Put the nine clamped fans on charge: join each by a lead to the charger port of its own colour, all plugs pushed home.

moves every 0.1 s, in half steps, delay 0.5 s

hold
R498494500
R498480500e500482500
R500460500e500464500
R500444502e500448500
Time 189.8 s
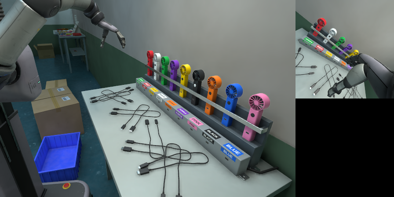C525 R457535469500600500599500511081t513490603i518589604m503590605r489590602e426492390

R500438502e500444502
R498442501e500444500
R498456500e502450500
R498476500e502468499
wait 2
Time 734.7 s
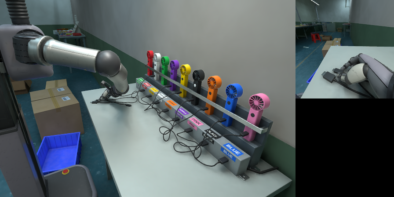C525 R431613485427568494492500600003t513528604i513550605m506537556r492534551e463540407

R530462497500536500500r500500501
R546444495501554498500
R558436493500568500500
R566438492500574500500
R570448493500576500500
R572458494500576500500
R575468494500576500500
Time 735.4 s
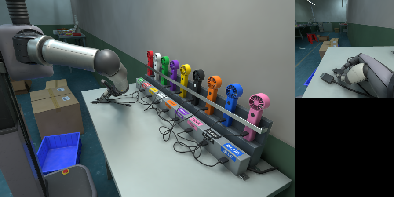C525 R434610485427568503505500600003t513528604i513551605m506537556r492535550e462536400

R574474496500576500500
R574478496500576500500
R572478494500576500500
R571478496498576499500
R572478497498576499500
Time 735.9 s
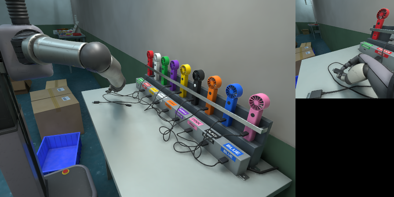C525 R449599485439568540555500583003t513528604i513551605m506537557r492535550e458529385

R571478499498576499500e510498520
R573478500500576500500
R570478500500576500500
R572478502500576500500
R570480503498576499500
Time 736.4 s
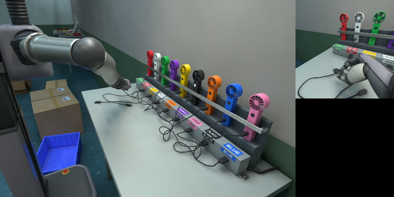C525 R465594485469568566591500542003t513528604i513551605m506537557r492535550e456525383

R572478504498576499500t501505499i501494498
R571480506498576499500t501506499r500500499
R573480510498576499500t501507498i501493498m500500499e519504587
R571484516498576499500t501506498i501494498
R572486522498576499500t501507498r500500499
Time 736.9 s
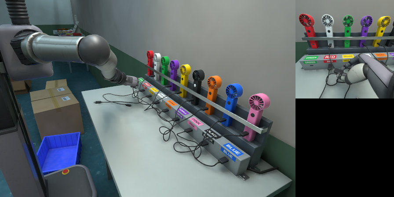C525 R482589484508568573599501488003t513528604i513551605m506537557r492535550e460524392

R565492527498572499500t500505498m500500499
R555494529501564498500t500506498i501493498
R542498527501552498500t500507498r500501499
R530498520500538500500t500505499i501495499
R520498513500524500500t500504499i501496499r500500501
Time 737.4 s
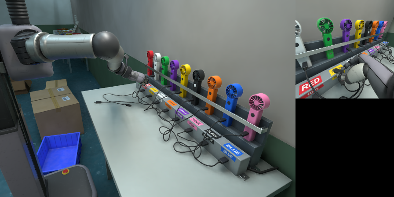C525 R499586486545569557578500437002t514529604i513550605m506537556r492535550e464525411

Rm500500501
hold
Rm500500502
hold
hold
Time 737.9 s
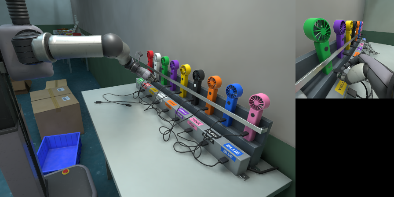C525 R510585490564569534547500412002t514528604i513550605m506537555r492536548e463529429

hold
hold
R497496500
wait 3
R500498503499510494500
R501500506500518490500
R502500507
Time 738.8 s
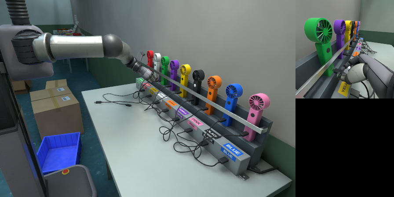C525 R511585491565569532544500410003t514528604i514550605m506537557r492535550e463529430

R502500507
hold
R502498501
R502498501
hold
R500498503
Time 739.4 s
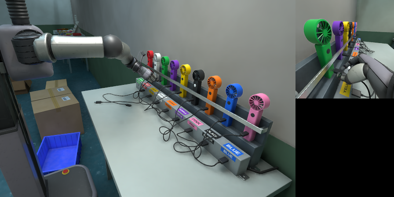C525 R512585491570566527537499407003t514528604i514550605m506537557r492535550e462530434

hold
hold
hold
R499500502501502498500
R497500500
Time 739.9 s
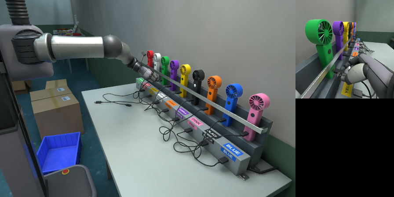C525 R513585491570566527537499407003t514528604i514550605m506537557r492535550e462530434

R497502500507500498500
R499502502511500496500
R499502502503502492500
R499500504493506490500
R501498506487502498500
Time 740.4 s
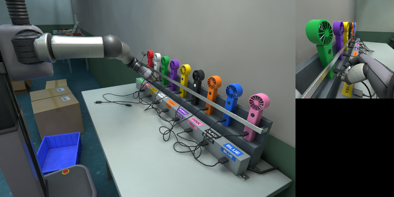C525 R513585492571565527536499407003t514528604i514550605m506537557r492535550e462531434

R502496504491498508500
R503496500500492513500t501504499i500495498r500500501
R505496496507492510500t501505499i500494498m500500499
R503500500504496501500t502506499i501493498r500500499
R500502503500500493500t501508498i501493498m500500498
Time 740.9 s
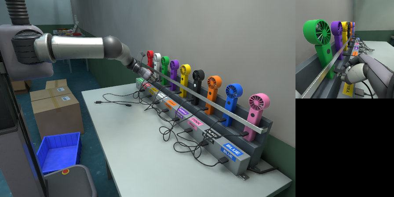C525 R513585492574562526535497406003t513528604i514550605m506537557r492535550e461532436

R499504504499502492500t502509498i501492498m500500498r500500498
R500502503502502494500i501492497m500500498r500501498
Rm500500498
Rt501508497i501491497m500501498
hold
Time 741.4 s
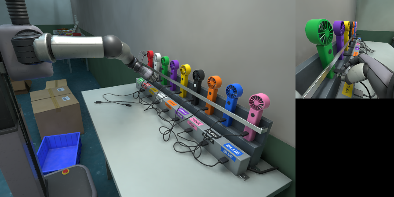C525 R513585492570565528538499408002t514528605i513550605m506537556r492535549e462530434

hold
R503500500t502513496i502488496
R504500501502498501500t502515495i503486495
R506500499
R506500499502496501500
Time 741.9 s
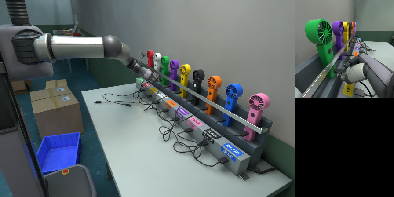C525 R513585492572563528537499407002t514529604i513550605m506538553r492536548e462531435

R506500502
R506500502i501485494
R506500505
hold
hold
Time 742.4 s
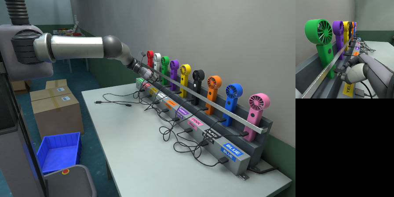C525 R513585492571563530538500408002t514529604i515550605m506538553r492536547e462531434

hold
Rt504517494i503483493
R508502503t504521491i504479490
Rt504522491
R509502504t504522490i504478490
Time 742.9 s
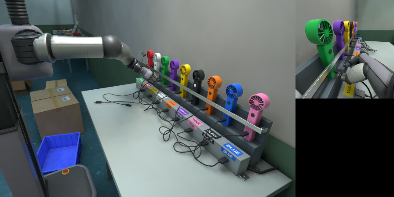C525 R514585492571564530539500408002t513529604i513549605m506538553r492536547e462531434

hold
R508502506
R508502506
R508502506
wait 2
Rt505520491
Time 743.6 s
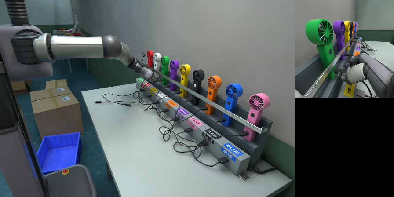C525 R514585492571563530539500408001t513530604i514550605m506538553r492536547e462531434

hold
hold
R506500505
hold
R505500504
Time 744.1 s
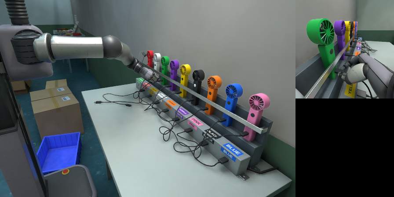C525 R515585492571564530539500408001t513531603i514550605m506538553r492536547e462531434

R502498501t504516494i503482492
R500498500t501505498i500494498
R498496499t500499500i498501500
R497496500t500498500i495503500
R496496499t500497500i498503500
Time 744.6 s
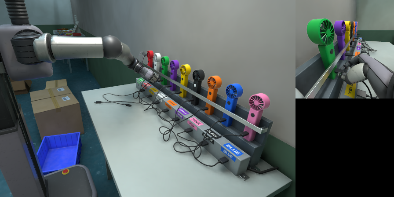C525 R515585492571564530539500408001t514531603i514550605m506538553r492536547e462531434

R494496498t500497500i499504500
R490492497t500493500i499506499m500499504r500499503
R480484493m500500505r500498505
R471476488500500497500t500495501i500503500r500498506e506492479
R462476484499492492500t500495501i500504501m499500505
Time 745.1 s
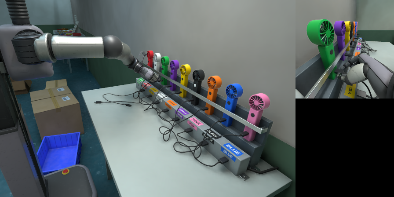C525 R515585492571563530539500408005t513528604i514553606m506538553r492536547e462530434

R456482479498480483500r500500503
R443488469498464473500m500499504r500500502
R429492461501450466500m500500502
R416496459505440466500
R412502461509434469500m500500501
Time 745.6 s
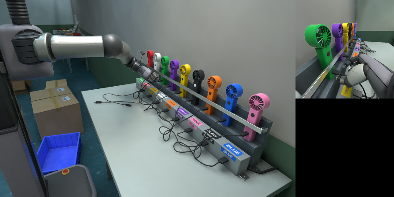C525 R511582490572563531540500408016t513520604i513559605m506538558r492534553e463529431

R411510468510432477500
R415520476510430483500
R419524484510428490500
R423528489508426493500
R428528493505424496500e486496429
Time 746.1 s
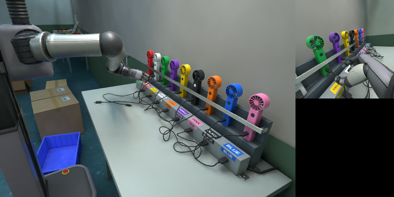C525 R497580484568546557568489427019t513518605i513561606m505537562r492534555e464525416

R431528495502424497500
R435526496500424500500
R438524496496424499500
R441522498493424500500
R444522498491426498500
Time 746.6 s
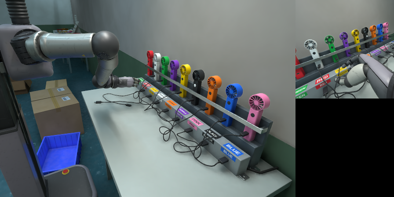C525 R479585481534537587594486470019t513518605i513561606m505537562r492534555e463524401

R446522499490426497500
R449522501488426496500
R450522503486426495500
R450522503483426492500
R452524504483426492500
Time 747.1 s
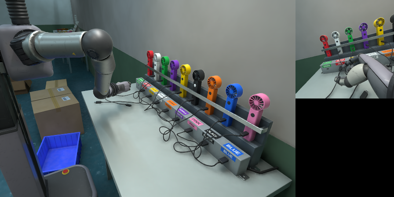C525 R465590480484538591596485523019t513518605i513561606m505537562r492534555e460521392

R451524505483426490500
R452528507483428490500
R452530507482428487500
R454534505482428484500
R456538505483430482500
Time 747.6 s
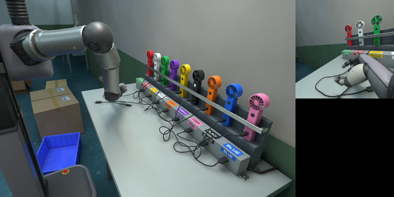C525 R453595480443548566570487570019t513518605i513561606m505537562r492534555e461515399

R462536504485438484500
R468532503486448485500
R475524503490460487500
R480518503493470490500
hold
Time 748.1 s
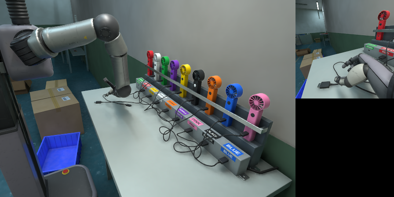C525 R443603479424561523524493597019t513518605i513561606m505537562r492534555e462511422

hold
hold
hold
R485498504498498499500e501498496
R472500504e500498500
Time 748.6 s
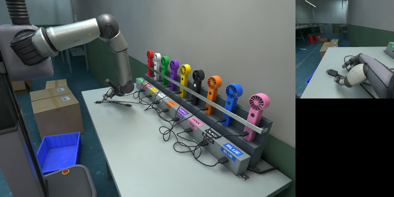C525 R438608479427568497495499600019t513518605i513561606m505537562r492534555e459512436

R464504505e500500500
R465510503498498499500
R476518502
R486522502t500502499i500497499
R494522501t500507499i500493499m500500499
R499518502t500504500i500496500m499500500
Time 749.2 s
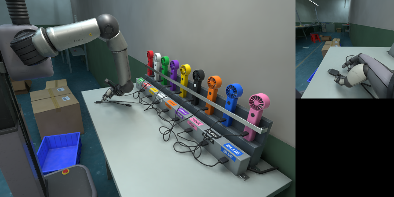C525 R436609479427568495493500600019t513518605i513561606m505537562r492534555e459511436

R499514502t500504500i500496500m499500500
R499510502t500503500i500496500m500500501
R497506500t500504500i500495500
Rt499504500
Rt499504500i500495500
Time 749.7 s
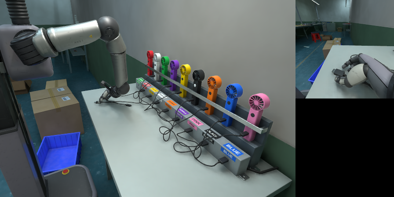C525 R432612479427568494492501600013t513521604i513557605m505537562r492534555e459515437

Rt499502500i500494500
R497502498t499503499i500494498m500500499
R497500498t500510497i501488496m500500498r500500498
R497496498t501516494i502483493m500500497
R498490499t501517494r500500497
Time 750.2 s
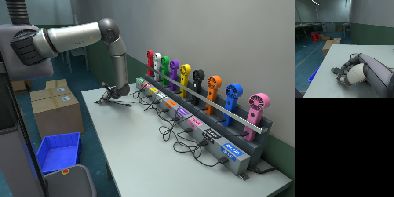C525 R432614480427568495493500600008t514525605i513554606m505537563r492534555e459516438

R498480499t500515495i502485495m500500497
R497476500t500509497i502491497r500500498
R497480500t500507498i501492498m500500497r500500498
Rr500500498
Rm500500497r500500498
